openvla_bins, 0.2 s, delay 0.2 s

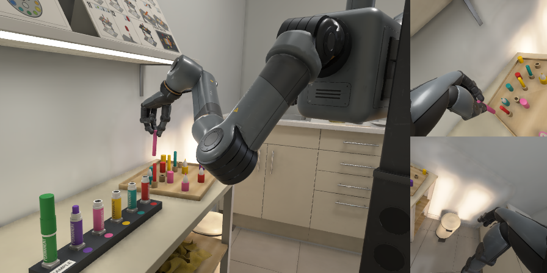R 442 -147 1301, -4 98 19, -70 -16 70, 96, tips 17 -13 122, 29 106 123, 6 107 125, -18 107 121. L -154 -17 912, -13 97 21, 80 23 -56, 3, tips 19 -35 124, 24 -55 122, 6 -54 120, -13 -40 67. Base. Camera 358, 4 -98 -18

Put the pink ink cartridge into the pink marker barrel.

128 128 128 128 128 128 255 128 128 128 128 128 128 128 128 128 128 128 128 120 134 92 128 129 126 0 128 128 128 128 128 128 128 128 128 128 128 128 128 128 128
